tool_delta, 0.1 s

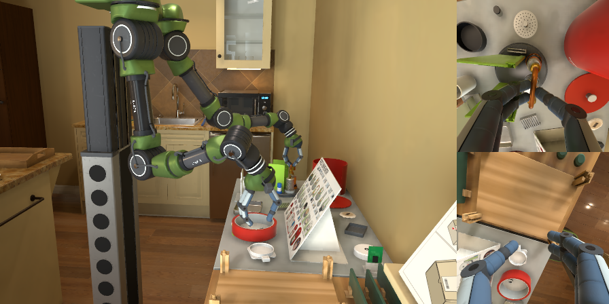R 91 434 1020, 0 100 0, -95 0 -31, 46, tips 0 -32 145, 12 31 147, -12 32 147. L 328 500 1877, 0 100 0, 94 0 -35, 4, tips 0 11 146, 12 -10 147, -12 -11 147. Base. Camera 656, 0 23 97, 100 -1 0

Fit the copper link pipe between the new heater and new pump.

R500500500500500500501t500500500i500501500m500500500 L499500500501500500496t500491496i500508497m500507497
